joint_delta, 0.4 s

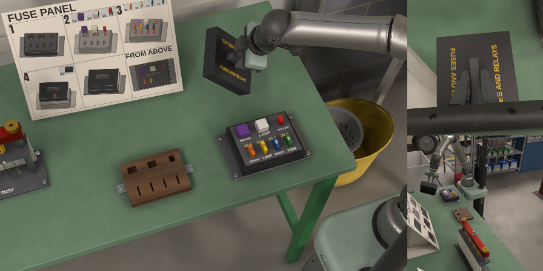R joints 17 20 61 99 -31 49 -15, 519 287 993, 38 18 -91, -88 37 -30, 15. Torso joints 376. Camera -322 696 2161, 48 -18 -86, -32 -95 2

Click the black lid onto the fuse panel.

R547415486550746470800485
